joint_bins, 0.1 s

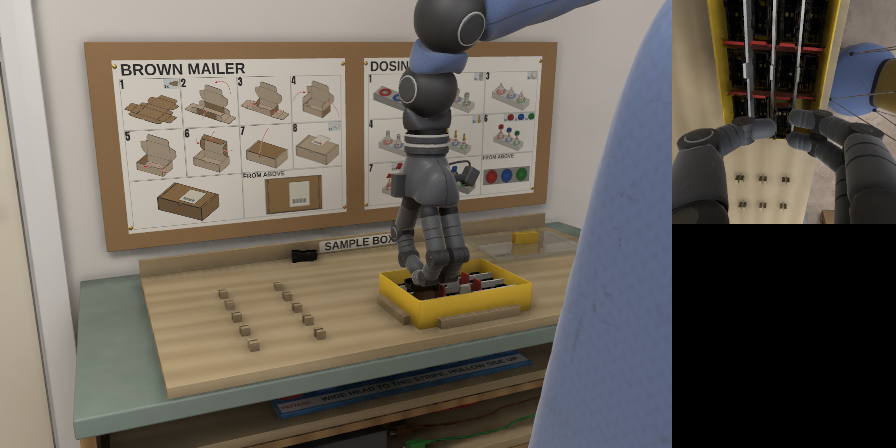R joints 125 25 -110 126 -68 23 13, 577 -34 71, -1 1 -100, -100 7 1, 14, tips 0 -21 160, 15 15 161, -15 15 160. Torso joints 482. Base. Camera -125 426 364, 88 -41 -25, -42 -91 -1

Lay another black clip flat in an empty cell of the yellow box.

127 128 128 128 128 127 128 0 128 128 128 128 128 128 128 128 128 128 128 128 128
